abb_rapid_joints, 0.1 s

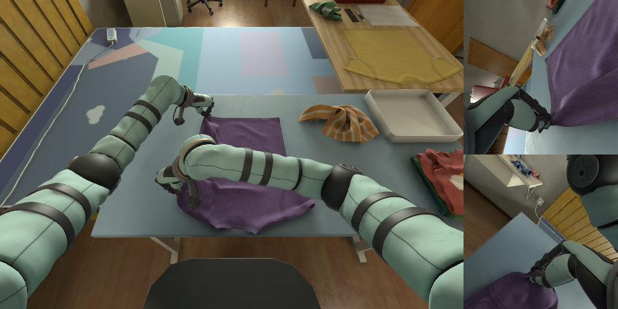R joints 57 10 -64 94 67 -75 28, 359 158 845, 0 0 -100, 21 98 0, 0, tips 13 30 105, 19 41 105, 7 44 106. L joints 57 17 -23 49 77 -64 -40, 659 92 830, 24 0 -97, -41 90 -10, 0, tips 10 -33 105, 18 -38 104, 3 -42 106. Torso joints 257. Base. Head 0 50. Camera 127 1 1371, 55 0 -83, 0 -100 0
T_ROB_R: MoveAbsJ [57.2,9.9,-64.0,94.1,66.8,-74.7,27.9], vmax, fine, tool0;
T_ROB_R: g_MoveTo 0.0;
T_ROB_R: Set_thumb [12.8,30.1,105.4];
T_ROB_R: Set_index [18.5,41.2,105.2];
T_ROB_R: Set_middle [7.3,43.7,106.4];
T_ROB_L: MoveAbsJ [56.9,17.2,-22.9,49.2,77.2,-63.5,-39.8], vmax, fine, tool0;
T_ROB_L: g_MoveTo 0.0;
T_ROB_L: Set_thumb [10.2,-33.1,105.0];
T_ROB_L: Set_index [17.9,-37.9,104.1];
T_ROB_L: Set_middle [3.1,-42.3,106.3];
Set_torso [257.2];
Set_base [0.0,0.0,0.0];
Set_head [0.1,50.1];

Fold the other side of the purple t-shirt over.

T_ROB_R: MoveAbsJ [57.1,10.6,-63.9,95.0,67.1,-74.9,28.2], vmax, fine, tool0;
T_ROB_R: Set_thumb [16.5,63.7,88.4];
T_ROB_R: Set_index [14.3,19.4,93.3];
T_ROB_R: Set_middle [3.7,32.1,99.8];
T_ROB_L: MoveAbsJ [57.2,17.0,-23.0,49.1,77.0,-63.6,-39.4], vmax, fine, tool0;
T_ROB_L: Set_thumb [16.8,-64.9,88.6];
T_ROB_L: Set_index [14.5,-19.6,93.7];
T_ROB_L: Set_middle [4.4,-30.4,99.6];
Set_base [0.0,0.1,0.0];
Set_head [0.2,49.9];
